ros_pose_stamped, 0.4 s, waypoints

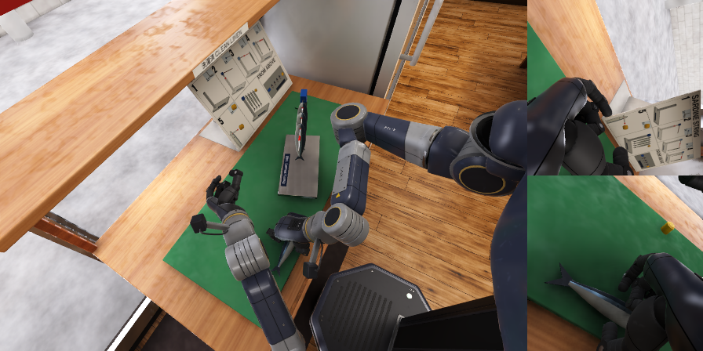R 380 33 13, 0 7 -100, 100 4 0, 26, tips 16 19 106, 16 75 108, 7 43 74, -10 41 66, -21 39 60. L 572 -9 188, 39 -92 10, -75 -24 62, 26, tips 16 -18 106, 16 -75 108, 6 -44 74, -10 -40 66, -21 -39 60. Base. Camera 262 223 695, 36 -43 -83, -85 -51 -10
right_pose: {position: {x: 0.3797, y: 0.0332, z: 0.0126}, orientation: {x: -0.692, y: -0.722, z: -0.023, w: 0.025}}
right_gripper: {position: 0.0257}
right_thumb: {thumb_x: 0.0162, thumb_y: 0.0188, thumb_z: 0.1064}
right_index: {index_x: 0.0162, index_y: 0.0755, index_z: 0.1078}
right_middle: {middle_x: 0.0066, middle_y: 0.0434, middle_z: 0.0737}
right_ring: {ring_x: -0.0099, ring_y: 0.0406, ring_z: 0.0659}
right_little: {little_x: -0.0214, little_y: 0.0391, little_z: 0.0598}
left_pose: {position: {x: 0.5725, y: -0.0092, z: 0.1883}, orientation: {x: 0.648, y: -0.166, z: 0.449, w: 0.592}}
left_gripper: {position: 0.0259}
left_thumb: {thumb_x: 0.0162, thumb_y: -0.0184, thumb_z: 0.1064}
left_index: {index_x: 0.0163, index_y: -0.0749, index_z: 0.1075}
left_middle: {middle_x: 0.0064, middle_y: -0.0437, middle_z: 0.0742}
left_ring: {ring_x: -0.0099, ring_y: -0.0397, ring_z: 0.0663}
left_little: {little_x: -0.0215, little_y: -0.0389, little_z: 0.0596}
base: {forward: 0.0000, left: 0.0000, turn_left: 0.000}

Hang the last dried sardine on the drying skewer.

right_pose: {position: {x: 0.3797, y: 0.0332, z: 0.0046}, orientation: {x: -0.695, y: -0.719, z: -0.024, w: 0.024}}
right_gripper: {position: 0.0261}
right_thumb: {thumb_x: 0.0161, thumb_y: 0.0189, thumb_z: 0.1064}
right_index: {index_x: 0.0160, index_y: 0.0754, index_z: 0.1078}
right_middle: {middle_x: 0.0066, middle_y: 0.0435, middle_z: 0.0738}
right_ring: {ring_x: -0.0099, ring_y: 0.0406, ring_z: 0.0657}
right_little: {little_x: -0.0212, little_y: 0.0391, little_z: 0.0598}
left_pose: {position: {x: 0.5727, y: -0.0085, z: 0.1886}, orientation: {x: 0.648, y: -0.166, z: 0.449, w: 0.592}}
left_gripper: {position: 0.0263}
left_index: {index_x: 0.0165, index_y: -0.0756, index_z: 0.1074}
left_middle: {middle_x: 0.0065, middle_y: -0.0437, middle_z: 0.0743}
left_ring: {ring_x: -0.0099, ring_y: -0.0397, ring_z: 0.0664}
left_little: {little_x: -0.0208, little_y: -0.0395, little_z: 0.0588}
base: {forward: -0.0003, left: -0.0001, turn_left: 0.000}
